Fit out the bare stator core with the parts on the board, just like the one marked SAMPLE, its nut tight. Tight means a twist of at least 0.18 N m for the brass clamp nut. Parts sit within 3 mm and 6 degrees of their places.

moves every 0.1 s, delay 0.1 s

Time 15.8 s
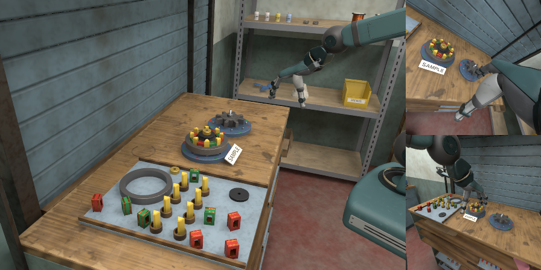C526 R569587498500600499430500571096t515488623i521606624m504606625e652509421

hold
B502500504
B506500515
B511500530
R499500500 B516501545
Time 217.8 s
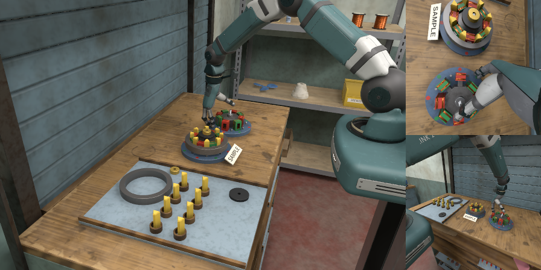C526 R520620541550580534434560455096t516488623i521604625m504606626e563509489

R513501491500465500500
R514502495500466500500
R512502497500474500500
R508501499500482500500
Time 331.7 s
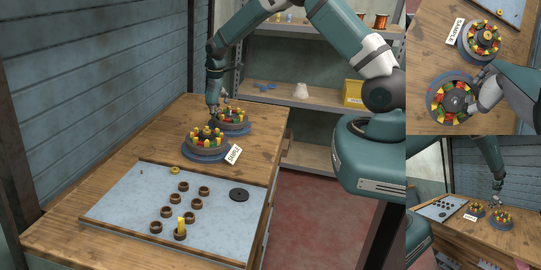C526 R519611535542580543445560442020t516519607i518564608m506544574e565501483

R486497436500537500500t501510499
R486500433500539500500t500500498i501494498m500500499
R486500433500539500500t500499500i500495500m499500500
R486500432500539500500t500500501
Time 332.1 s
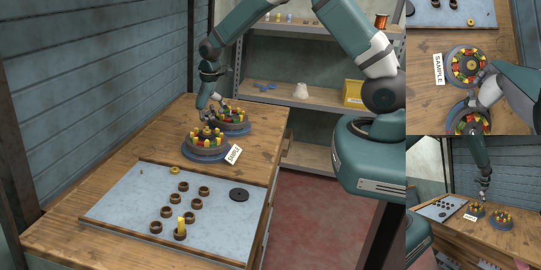C526 R514609508558580517423560477007t517532606i518564607m506544574e564495471

R487500432500539500500i500499501
R487500433500539500500t500504500
R487500433500539500500t501505498i501495498m500500499
R487500432500539500500t501511494i502489494m501500497
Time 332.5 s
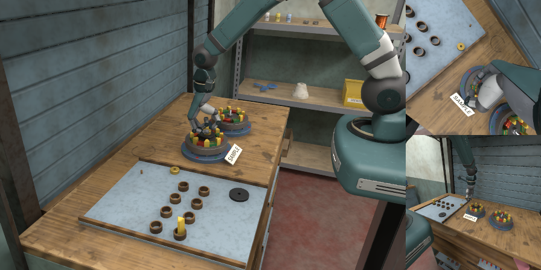C526 R509609477558580483423560522005t517532607i518560608m506543574e564491459

R488500432500539500500t500501499i500498499m501500500
R488500432500539500500t500498502i499504502
R488500432500539500500m500500502
R488500431500540500500
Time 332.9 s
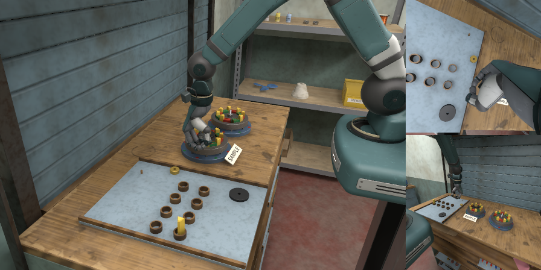C526 R503609447540580455447560560000t518536605i519556606m507543573e564488447

R487500431500540500500
R487500431500539500500
R488500433500538500500
R489502439500534500500
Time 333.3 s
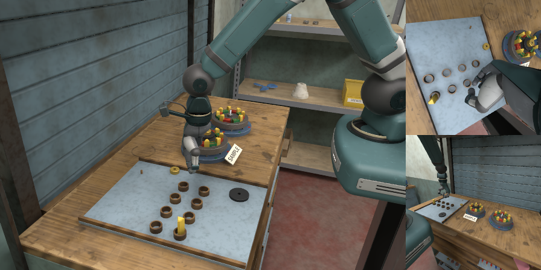C526 R497609417509580440489560579002t518534607i518560608m507543574e563489434

R491505451500528501500
R494511470500518501500
R497515487500508500500
R499511497500502500500
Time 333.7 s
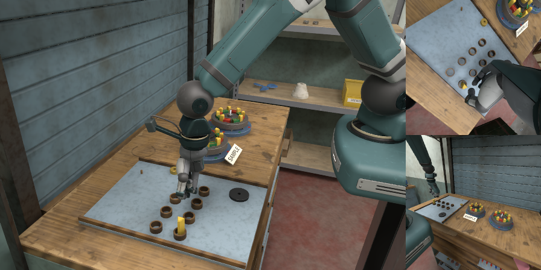C526 R492611395485580442521560577002t518534607i518560608m507543574e560493423

hold
hold
hold
hold
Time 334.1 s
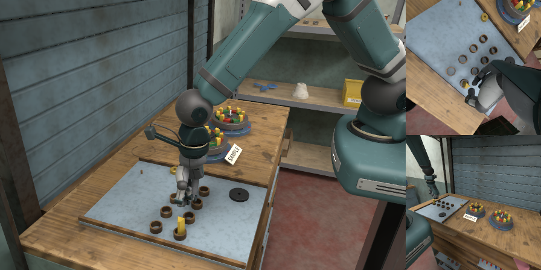C526 R492614395484580442522560577002t518534607i518560608m507543574e559494422

hold
Rt500503509
hold
Rt499501509
Rt498497507
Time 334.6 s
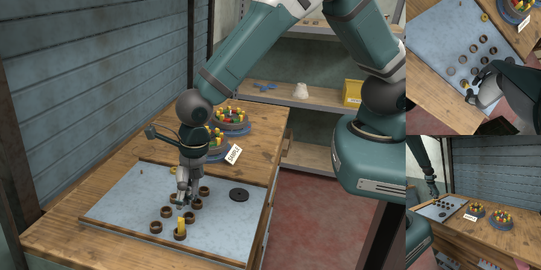C526 R492614395484580442522560577001t518536615i518560608m507543574e559494422

hold
Rt499496504
Rt499497503
Rt499497503
Rt499497502
Rt500497502
hold
Rt500498501
R500501500
R499508499500499500500
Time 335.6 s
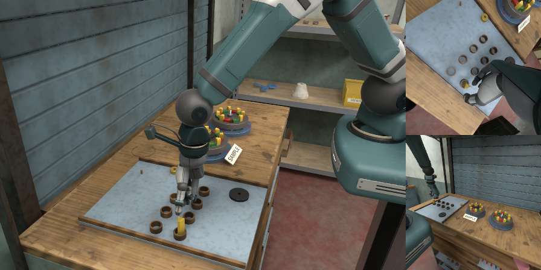C526 R492614395484580442522560577009t515527624i518560608m507543574e559494422

R499515499500497500500
R499519499500497500500
R499519499500498500500
R499515498
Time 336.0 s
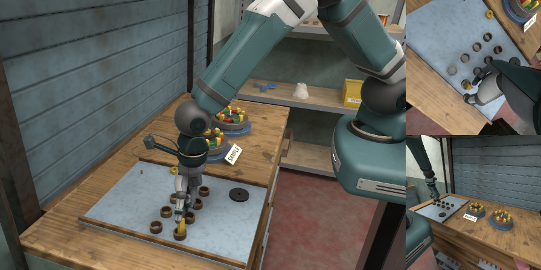C526 R491621394486580442519560578010t515527624i518560608m507543574e556497421

R500510497
R500505498
hold
hold
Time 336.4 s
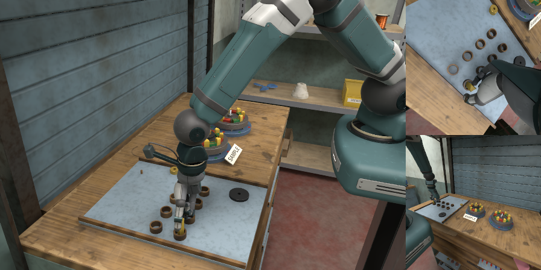C526 R491624393486580442519560578010t515527624i518560608m507543574e554500420

hold
Rt500495500
Rt500511499
Rt501518498
hold
Rt501510499
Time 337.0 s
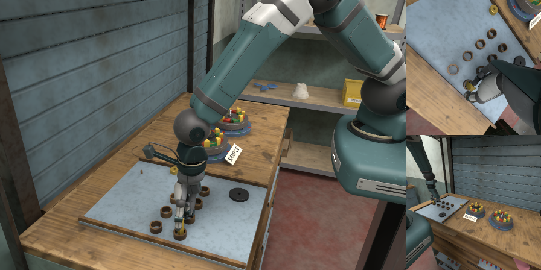C526 R491624393486580442519560578000t515536624i518560608m507543574e554500420

Rt501514496
Rt501516494
Rt501517494
Rt503515494
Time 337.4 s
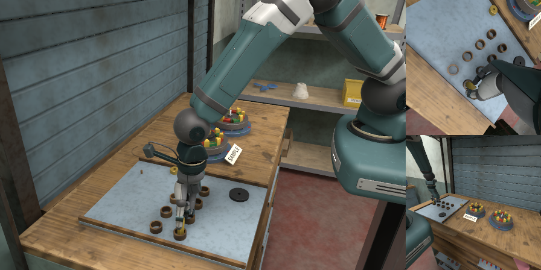C526 R491624393486580442519560578000t515540624i518562608m507543574e554500420

Rt503515494
Rt503514494
hold
R500501500
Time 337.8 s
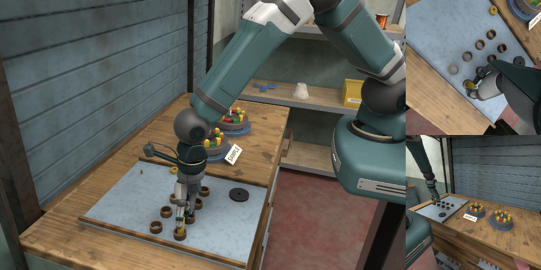C526 R491624393486580442519560578000t516541623i518563608m507543574e554500420

R500498500
R500492500
R500481500
R501471501500499500500
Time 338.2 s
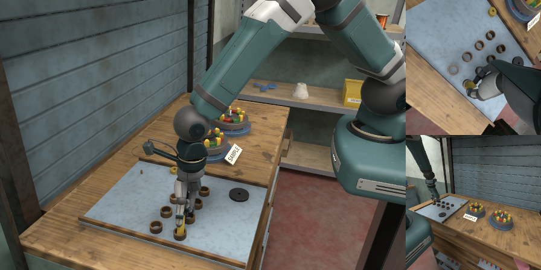C526 R491621393486580442519560578000t516542623i517565609m507543574e555499420

R501460504500497500500
R502456511500492500500
R506467529500480500500
R509485546500468500500
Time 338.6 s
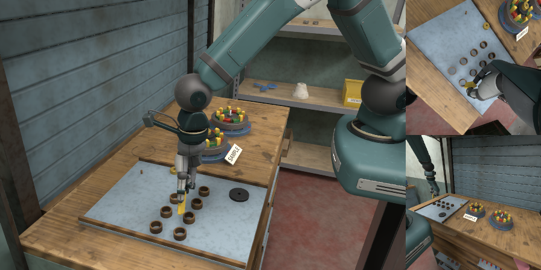C526 R492605397491580440511560579000t516543622i517566610m506543574e562491424

R511496555500463500500
R511499555500461500500
R512500554500460500500
R512501554500460499500
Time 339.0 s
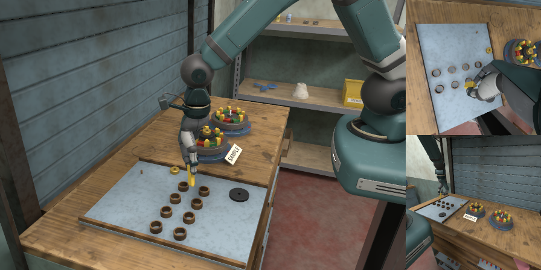C526 R498603420523580445468560573000t516543622i517566610m506543574e566487435

R512500553500461499500
R512500552500461500500
R513500552500460500500
R513500552500460500500
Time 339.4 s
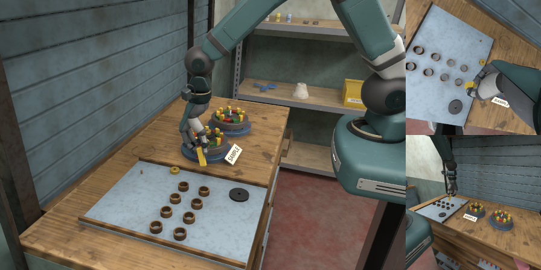C526 R504603443550580466434560545000t516543622i517566610m506543574e566486444

R513500551500461500500
R514500551500460500500
R515500551500460500500
R515500552500460500500
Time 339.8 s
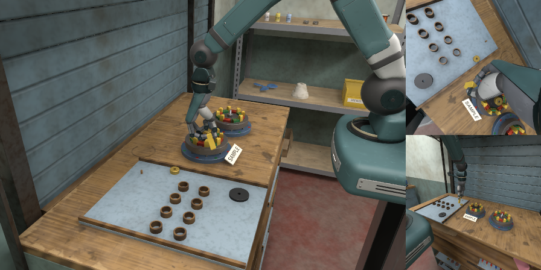C526 R510603467560580500420560501000t516543622i517566610m506543574e567487452

R516500551500460500500
R516500551500461500500
R517500551500461500500
R517500551500460500500
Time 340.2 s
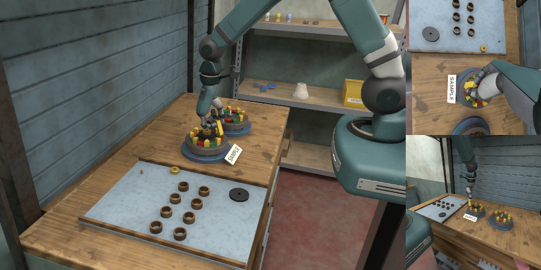C526 R516603490551580532432560457000t516543622i517566610m506543574e569487460

R518499552500460500500
R518499552500460500500
R518500552500461500500
R518500552500462500500
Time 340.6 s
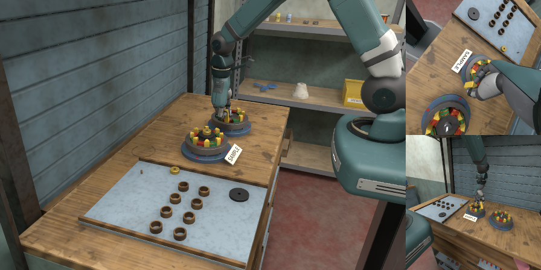C526 R523603514524580555468560427000t516543622i517566610m506543574e572488467

R517503548500465500500
R514507539500470500500
R508513524500482500500
R503516509500493500500
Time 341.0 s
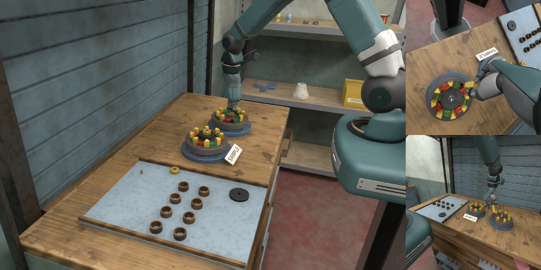C526 R529605533497580560504560420000t516543622i517566610m506543574e575490476

R500511501
hold
hold
R500500500
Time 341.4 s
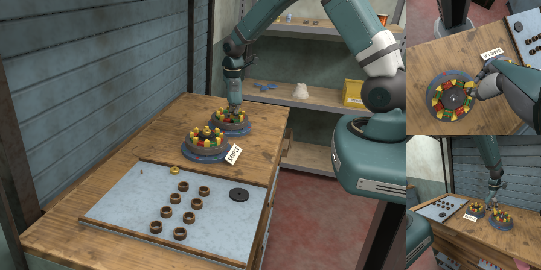C526 R529609534495580560507560420000t516543622i517566610m506543574e574492478

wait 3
R500502498
R500505496
R500507497
R500507500
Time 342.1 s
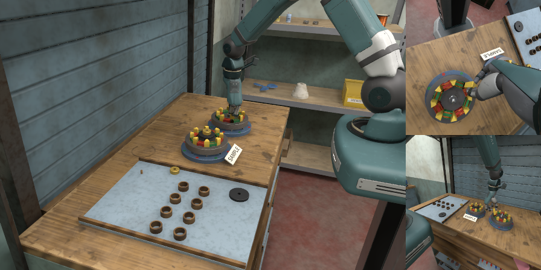C526 R529610533495580560507560420000t516543622i517566610m506543574e574492478

R500505504
R499503507
R500502508
R500504507
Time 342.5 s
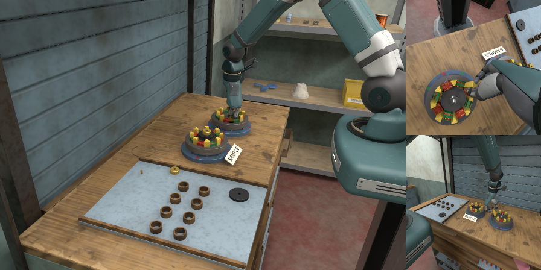C526 R529612534495580560507560420000t516543622i517566610m506543574e573494480

R500506506
R500507506
R500509505
R500510503
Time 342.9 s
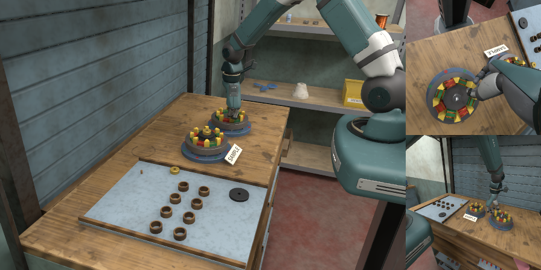C526 R529614537495580560507560420000t516543623i517565609m506543574e572496482

R500511502t499500501
R500511502t500503499
R500510502t501506497
R500508503t502505497
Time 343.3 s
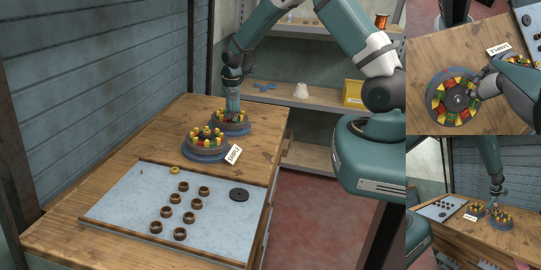C526 R528618537495580560507560420000t515540624i518564608m506543574e570498484

Rt502506497
Rt503507497
hold
hold
Rt504484502
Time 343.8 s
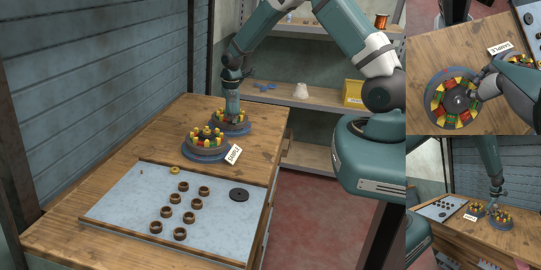C526 R528620537495580560507560420000t517540623i518563608m506543574e570499484

Rt507485502
Rt507487502
Rt501494500
Rt494499500
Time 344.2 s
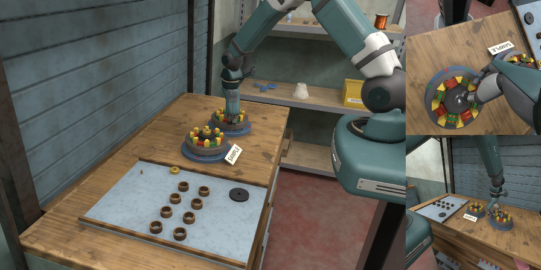C526 R529620538495580560507560420010t523527625i518561608m506543574e570499485

Rt492500500
hold
hold
hold
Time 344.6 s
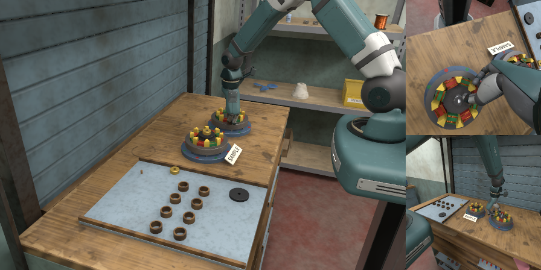C526 R528620538495580560507560420011t516526625i518561608m506543574e570499484

hold
hold
hold
hold
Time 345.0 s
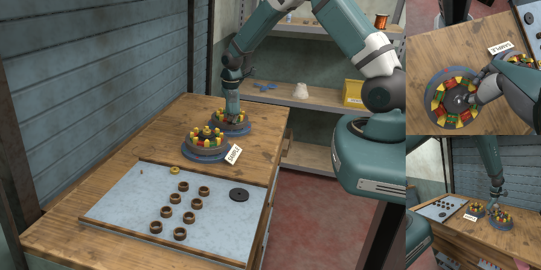C526 R528620538495580560507560420011t515526625i518561608m506543574e570499484

hold
hold
hold
R500499499
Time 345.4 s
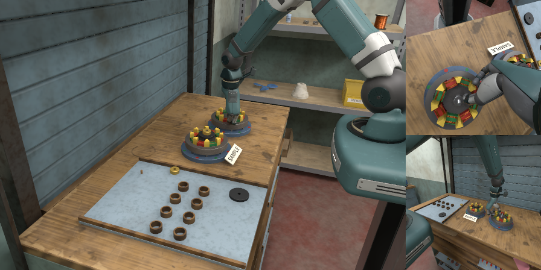C526 R528620538495580560507560420012t515526625i518562608m506543574e570499484

R500496495
R500489495
R500483496
R501488498
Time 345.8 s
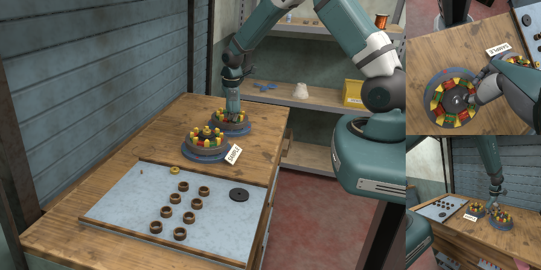C526 R528617536495580560507560420011t515526625i518560608m506543574e571497483

hold
R500500500
hold
R500499500
R500496500e500496500
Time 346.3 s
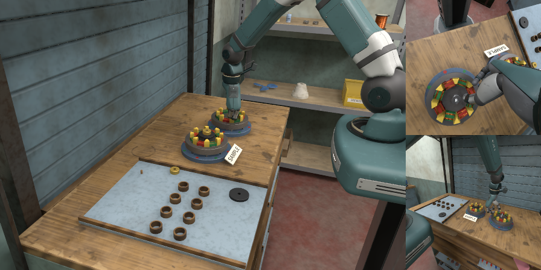C526 R529615536495580560507560420011t515526625i518560608m506543574e572495482

R500490500e500490500
R500483500e500483500
R500477500e501478499
R500474500e502476498
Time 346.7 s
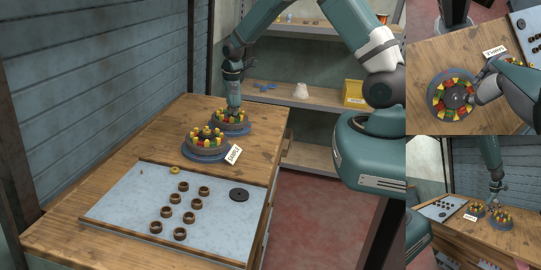C526 R529611536495580560507560420011t515526625i518560608m506543574e572491481

R500476500e501478499
R500479500e500479500
R500479501e500479500
R500479500e500479500
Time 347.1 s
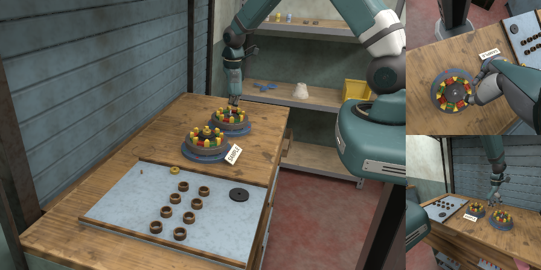C526 R529600536495580560507560420011t515526625i518560608m506543574e572482481

R500479500e500479500
R500480500e500479500
R500479500e500479500
R500480500e500479500
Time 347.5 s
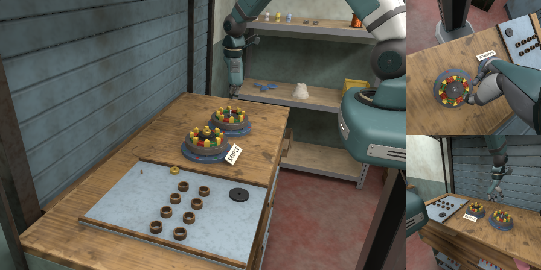C526 R528591536495580560507560420011t515526625i518560608m506543574e572473481

R500482500e499480501
R500486500e498482502
R500492500e498489502
hold
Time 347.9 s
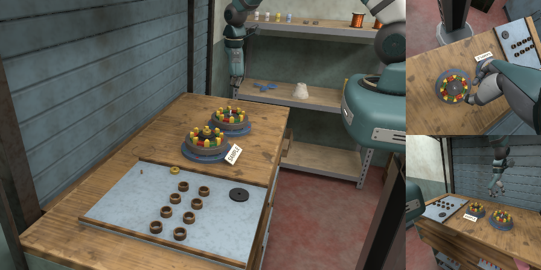C526 R528584536495580560507560420011t515526625i518560608m506543574e572464481

hold
hold
hold
R500502492501504501500t500500499i499505500
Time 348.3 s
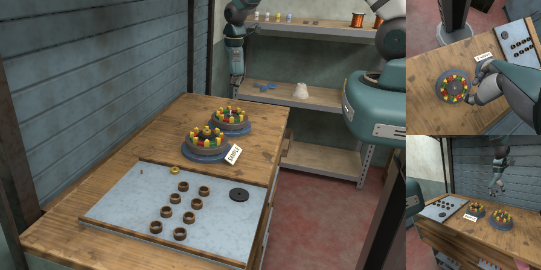C526 R528583536495580560507560420011t515526625i518560608m506543574e572464482

R500505481502508503500t500489495i497524509
R499508467504514505500t499482492
R499510455504520507500t499484493
R499514444504526510500t499490496i500507502
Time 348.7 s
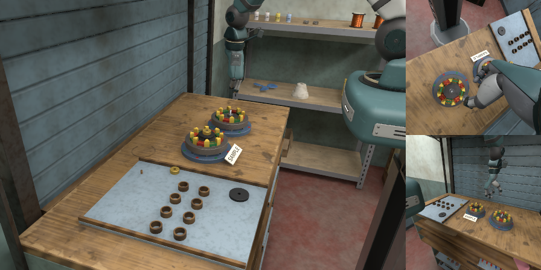C526 R529585528499578563495563422027t515519621i515578616m506543574e571461478

R498516437502529512500
R498516433500530514500
R498516432498530515500
R497516431495530517500
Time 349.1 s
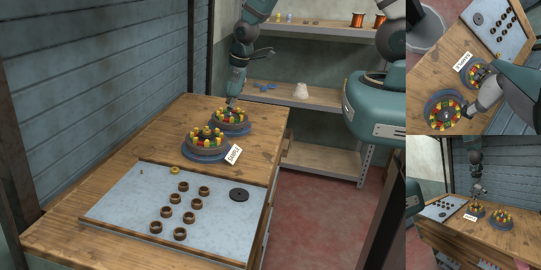C526 R529592503512577563454561435040t514509617i515585618m506543574e570457467

R497517430492529517500
R498517430489528517500
R498516429486528517500t501500500
R498516430482527513500
